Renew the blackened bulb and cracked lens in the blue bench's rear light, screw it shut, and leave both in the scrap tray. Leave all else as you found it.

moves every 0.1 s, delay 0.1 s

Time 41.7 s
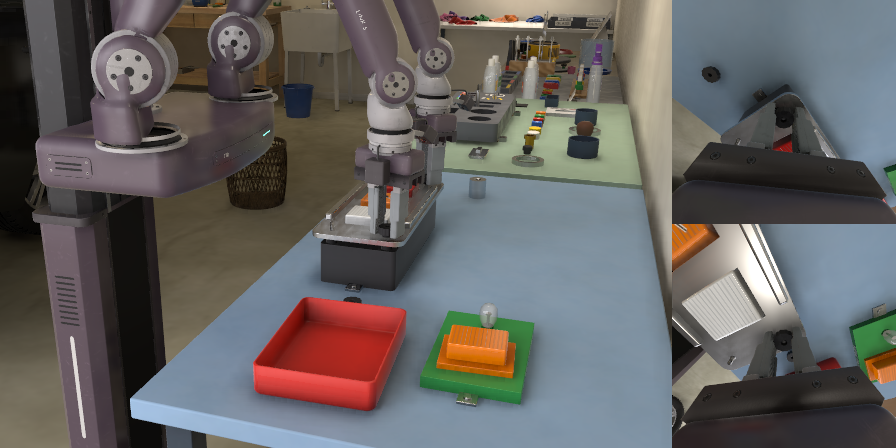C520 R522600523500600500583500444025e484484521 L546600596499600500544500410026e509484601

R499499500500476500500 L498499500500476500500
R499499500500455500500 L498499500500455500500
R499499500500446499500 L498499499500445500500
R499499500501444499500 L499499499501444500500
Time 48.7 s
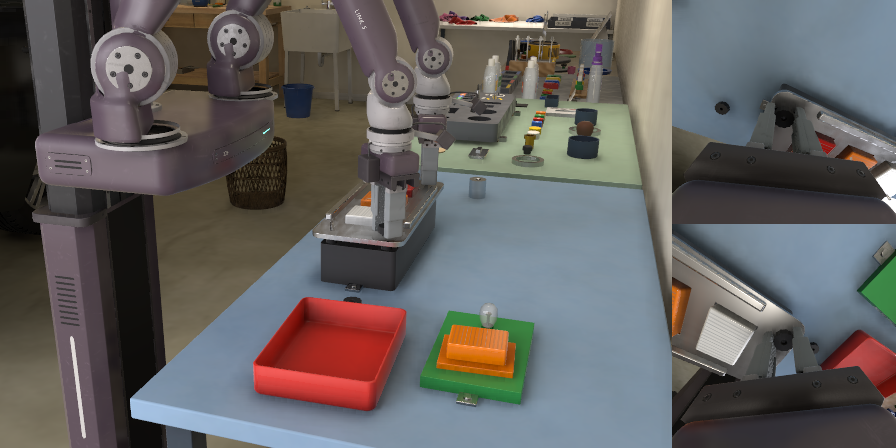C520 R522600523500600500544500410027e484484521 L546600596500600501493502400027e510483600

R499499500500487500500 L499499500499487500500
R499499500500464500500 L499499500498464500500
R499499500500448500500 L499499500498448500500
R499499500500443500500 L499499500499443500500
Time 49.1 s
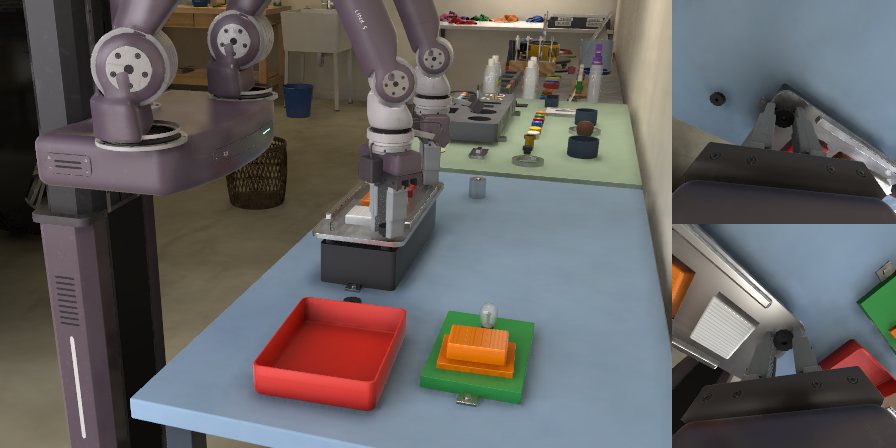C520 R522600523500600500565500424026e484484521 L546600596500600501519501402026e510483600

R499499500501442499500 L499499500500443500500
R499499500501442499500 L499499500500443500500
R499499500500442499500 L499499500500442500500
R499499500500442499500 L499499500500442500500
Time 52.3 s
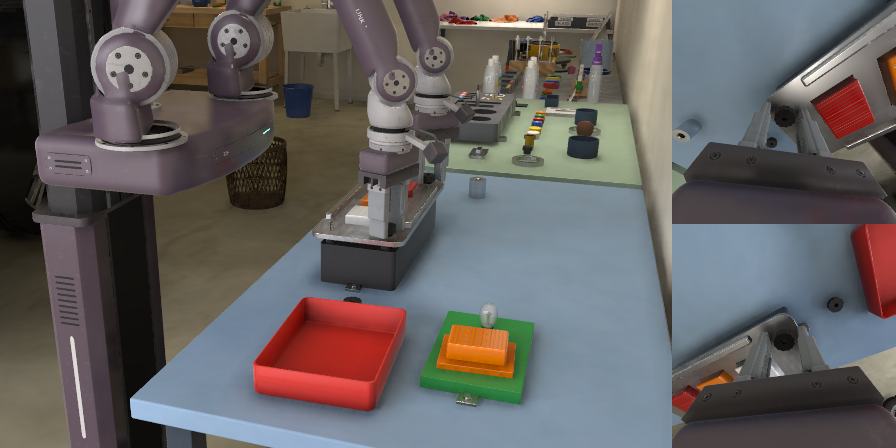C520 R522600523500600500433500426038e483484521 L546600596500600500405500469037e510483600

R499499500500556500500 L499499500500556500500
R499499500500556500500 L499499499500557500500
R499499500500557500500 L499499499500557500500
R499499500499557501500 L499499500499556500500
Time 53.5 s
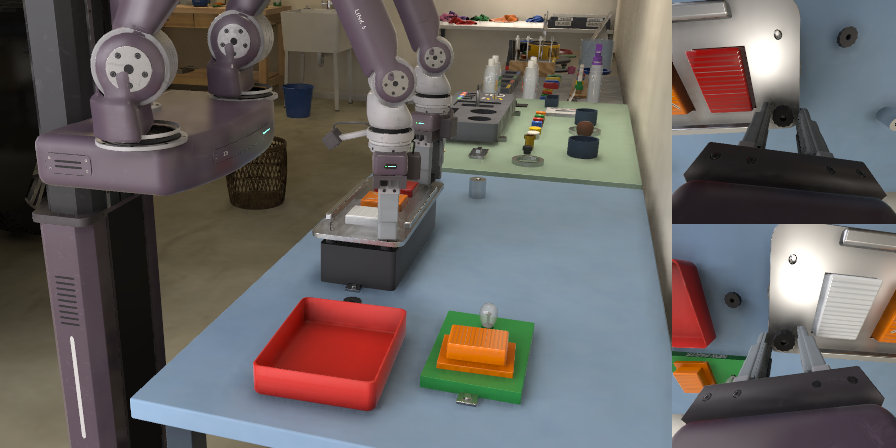C520 R522600523500600500505500600038e483484521 L546600596500600500554500584037e510483600

R499499500500556500500 L499499500499556500500
R499499500499556500500 L499499500500556499500
R499499500499557500500 L499499500500557499500
R499499500500557500500 L499499500500557500500
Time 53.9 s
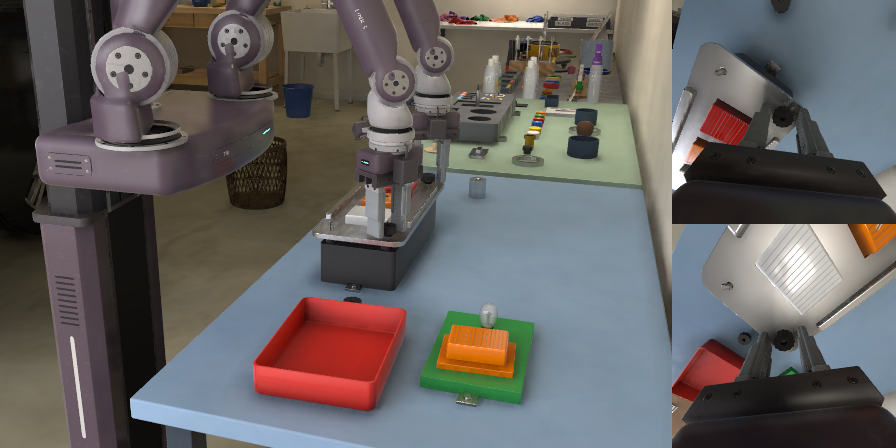C520 R522600523500600500585500553038e483484521 L546600596500600500600500504037e509483601

R499499500500556500500 L499500499500556500500
R499500499500556500500 L499499499499556500500
R499500499500553500500 L499499500499553500500
R498499500500533500500 L499499500500533499500
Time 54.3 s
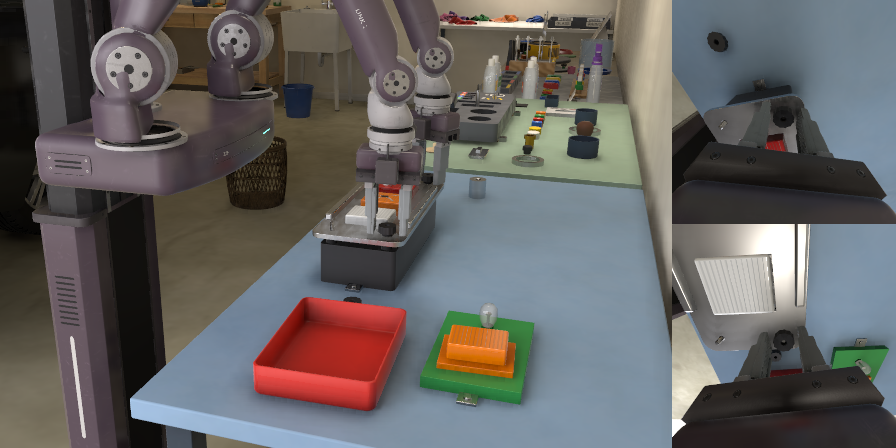C520 R522600523500600500596500471038e483484521 L546600596499600500568500427037e510483600

R499499500500511500462 L499499500500511499462
R499499500
L499499500500500500500
hold
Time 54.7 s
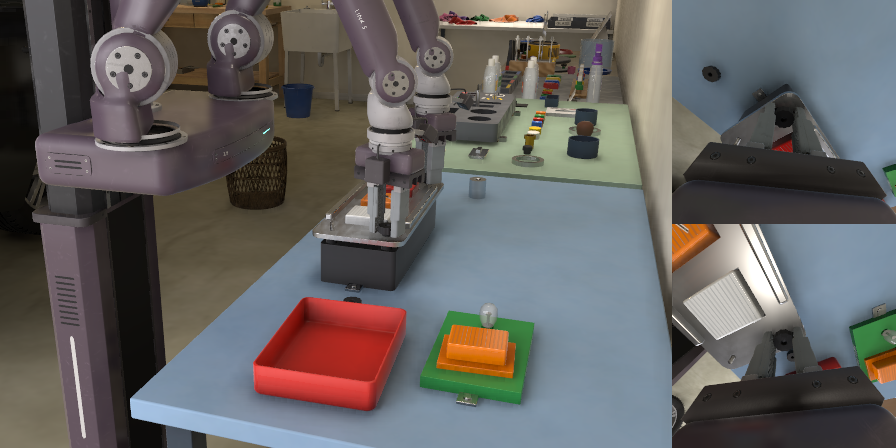C520 R522600523500600500583500444026e484484520 L546600596500600500544500410026e509483600

R499499500500496500500 L499499500500496500500
R499499500500476500500 L499499500500476500500
R499499500500455499500 L499499500500455500500
R499499500500446499500 L499499500500445500500
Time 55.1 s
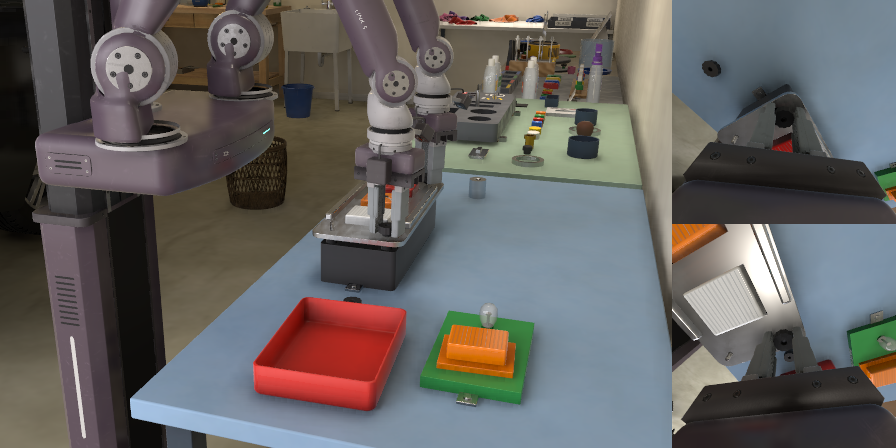C520 R522600523500600500591500457026e484484521 L546600596500600500557500418026e509483601

R499499500500444499500 L499499500500444500500
R499499500501444499500 L499499500501444500500
R499499500501444499500 L499499499501443500500
R499499500501443499500 L499499499500443501500
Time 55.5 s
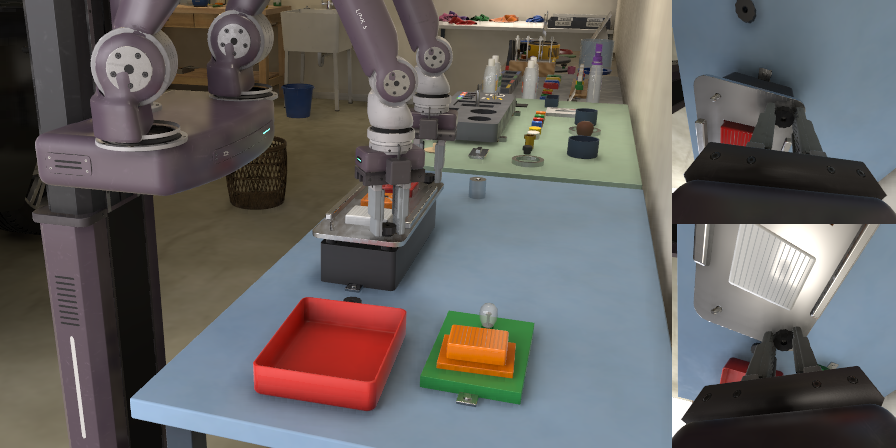C520 R522600523500600500592500538026e483484521 L546600596500600500599500487026e509483601

R498499500501443499500 L500499499500444501500
R498499500501444499500 L500499500500444501500
R498499500501444500500 L500499500500443501500
R498499500501443500500 L500499500500443500500
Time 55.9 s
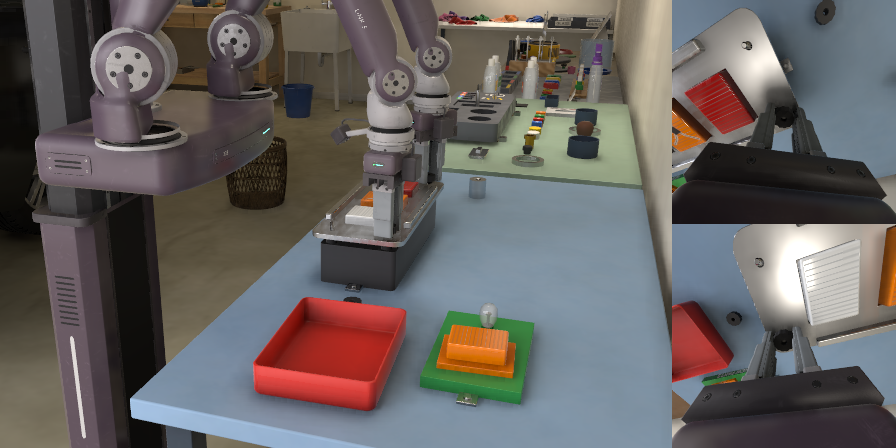C520 R522600523501600500531500595026e483484521 L545600596500600500575500566026e509483601

R498499500501443500500 L500499500500444500500
R498499500501444500500 L500499500500444500500
R498499500501444500500 L501499500500443500500
R498499499501444500500 L501499500500443501500
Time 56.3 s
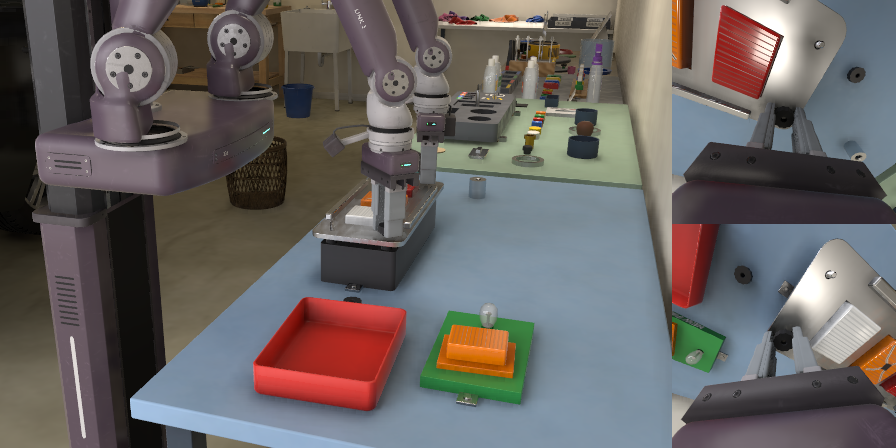C520 R522600523501600500449501586026e483484521 L545600595500600500499500600026e509483600

R498499499500444500500 L501499501501444501500
R498499499500444500500 L500499501501444500500
R498499499500443500500 L500499501501443500500
R499498499500443500500 L500499501501443500500
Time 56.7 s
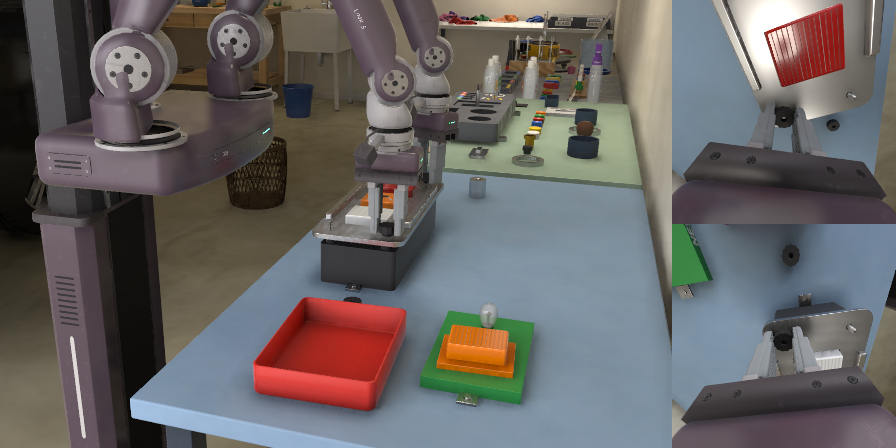C520 R522600523501600500404501528026e483484521 L545600595500600499431500572026e509483601

R499498499500444500500 L500498501501444500500
R499497499500444499500 L500497501501444501500
R499497500500447499500 L499497501501447500500
R499498500500467500500 L499498501501467500500
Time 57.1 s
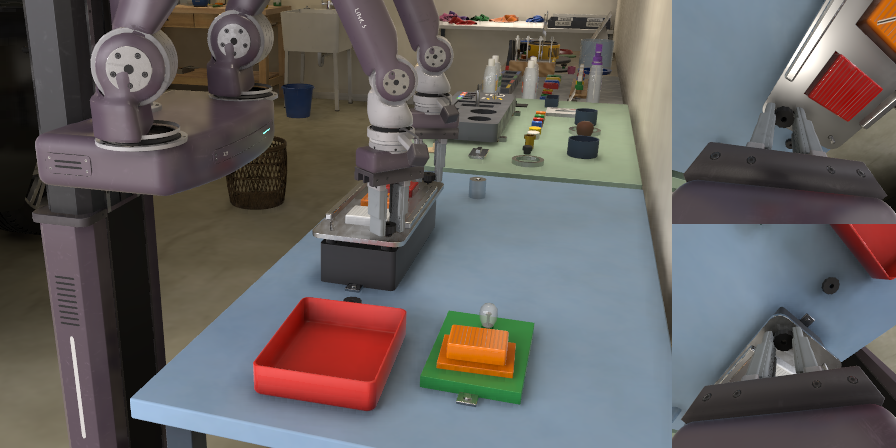C520 R522599523500600500422500438026e483483521 L546599595499600499401499485026e509483601

R499499500500489500500 L499499501501489500500
hold
hold
R499493500500500500500 L499493501
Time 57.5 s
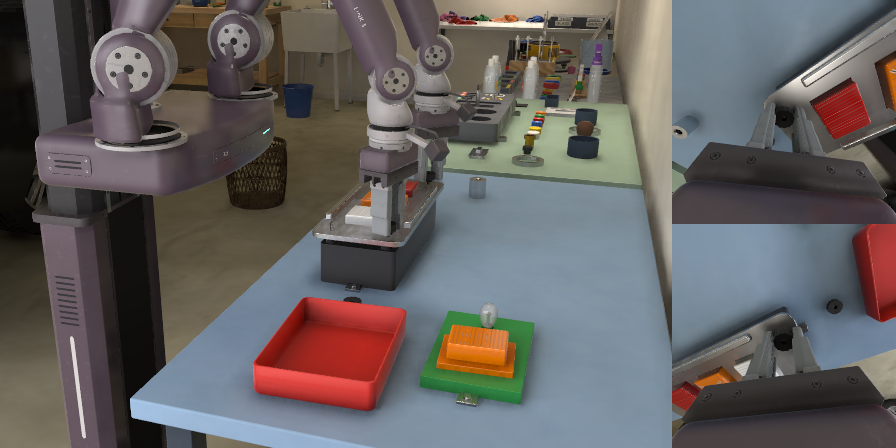C520 R522599523500600500443500418026e483483521 L546599595500600500410500456026e509482600

R499486500 L499486501
R499482499500502500500 L499482502500502500500
R500482496500506500500 L500482504500506500500
R503486488500517500500 L503487511500517500500
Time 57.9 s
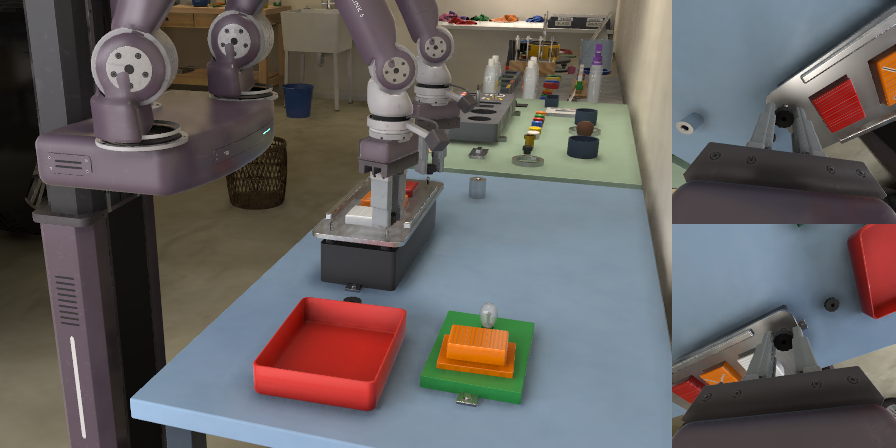C520 R522594523500600500443500418026e480480520 L546594596500600500410500457026e506479601

R506492480500530500500 L505492518500530500500
R509497473500542500500 L507499525500541500500
R510502469500550501500 L509504528500549500500
R509510469499553501500 L509511528500553500500
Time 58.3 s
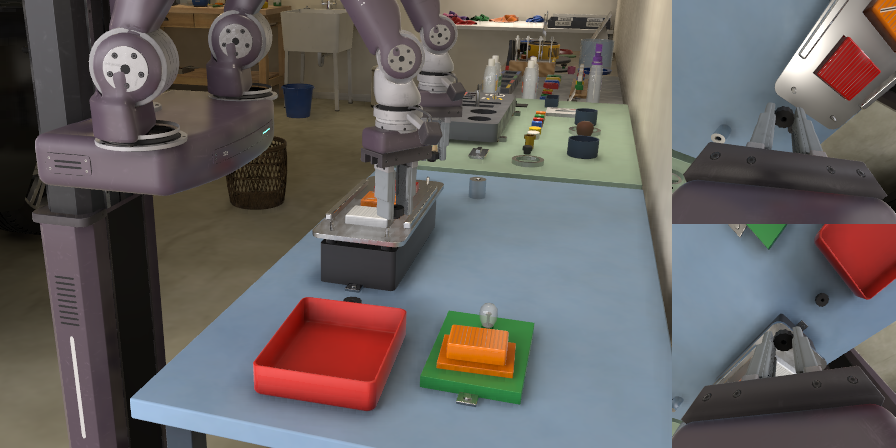C520 R524590515501600501414501449026e479479516 L548591603500600500400500498026e506478605

R508516471499553500500 L507517526500553500500
R507522475499553500500 L506523521500553499500
R505527480499554500500 L504527516500554499500
R503531485499554500500 L502530511500554499500
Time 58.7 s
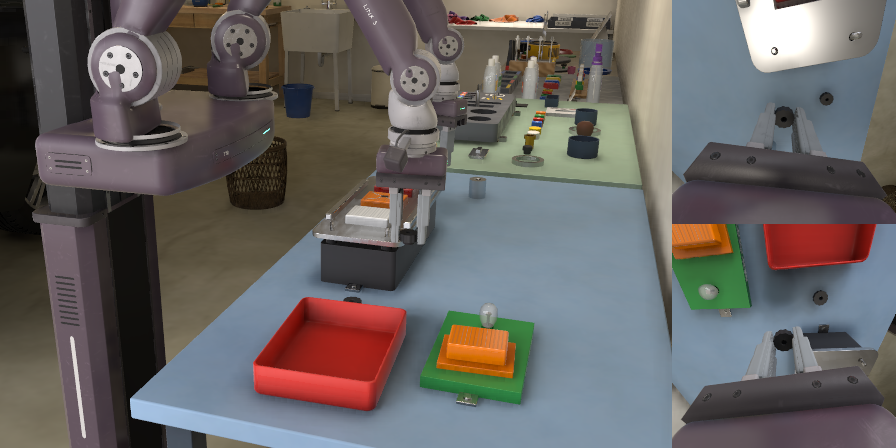C520 R528597502500600501404500527026e485485508 L552598615499600499429500570026e512484612

R502533490499553500500 L501531508500553499500
R501532493499550500500 L500530504500550499500
R500530496500544500500 L500527502500544499500
R499526498500530500500 L499523501500530499500
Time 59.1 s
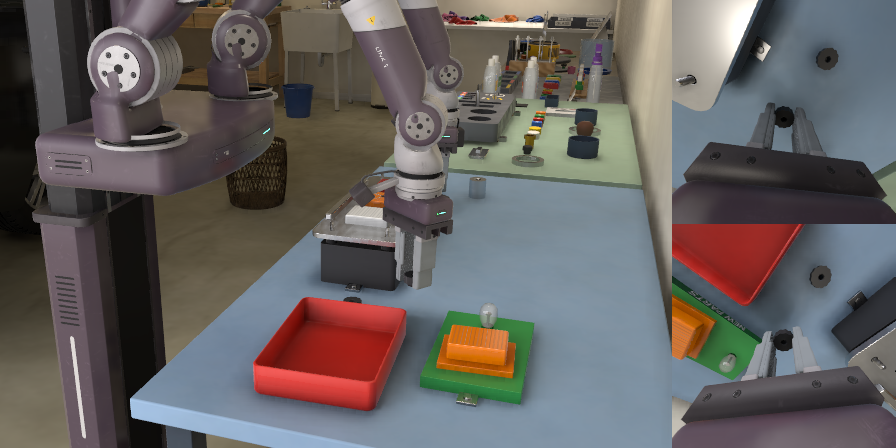C520 R529610497500600500444500583026e492495505 L553611618499600499491501600026e519494615

R499521499500516499500 L499520500500515499500
R499514500500507499500 L498514500500506500500
R499508500 L499507500
L499502500
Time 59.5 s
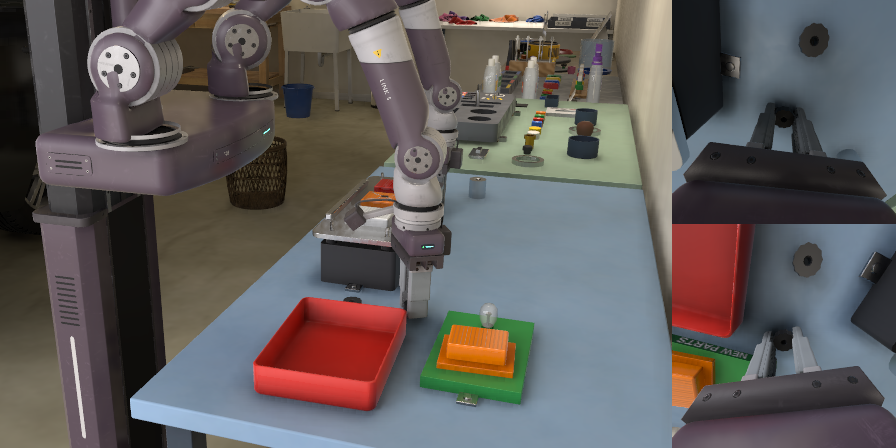C520 R530621496500600500480500598026e495503504 L553621619500600499529501596026e522502615

R499500500500499500518 L499500499500500500517
hold
L499500500
hold
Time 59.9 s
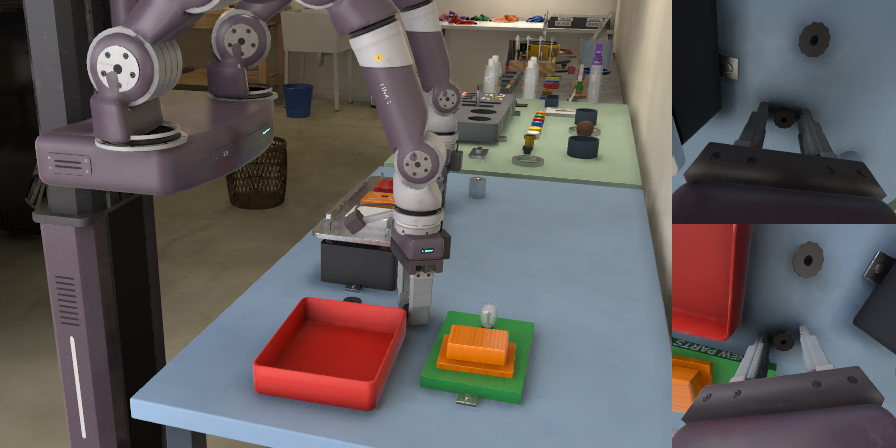C520 R529622497500600500480500598044e496504504 L553622619500600500529501596043e523502615

hold
hold
R499492500 L499491499
R499483500499501500500 L499483499501501499500
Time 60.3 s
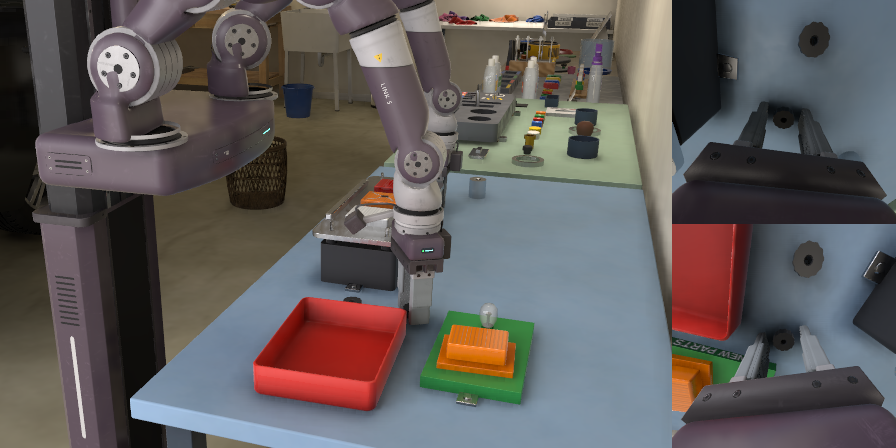C520 R529622497500600500480500598044e496504504 L553622619499600499529501596043e523502615

R498472500500505500500 L498472499501504499500
R495463500500509500500 L496463497500508500483
R489454500500516500500 L492454492500518500500
R480451500500521500500 L487450486500527500500
